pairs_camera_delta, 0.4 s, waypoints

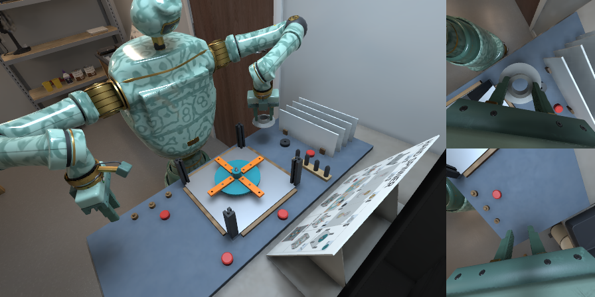R -276 157 574, 14 75 65, 31 59 -75, 30. L 162 -125 906, 16 60 78, 98 -2 -19, 46. Base. Camera 1452, -13 -75 -65

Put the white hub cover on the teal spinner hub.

R: position x=+0 y=+0 z=+0 rotation rx=+0.0 ry=+0.0 rz=+0.0 | L: position x=-60 y=+42 z=-98 rotation rx=+0.1 ry=-0.1 rz=+0.1 grip=-10
